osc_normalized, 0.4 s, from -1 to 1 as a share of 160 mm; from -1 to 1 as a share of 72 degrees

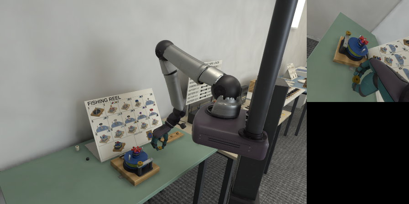R 360 -90 78, 0 0 -100, 71 70 0, 19, tips 14 27 124, 23 61 125, 6 62 125, -9 40 58, -21 40 52. Base. Camera 17 857 732, 36 -86 -35, -91 -41 6

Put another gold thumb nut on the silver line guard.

[-0.020, 0.392, 0.213, 0.003, 0.000, 0.222, 0.92, -0.005, -0.011, 0.006, 0.007, 0.006, 0.005, 0.001, 0.002, 0.007, -0.006, 0.007, -0.006, 0.000, 0.000, 0.000, 0.000, 0.000, 0.000]
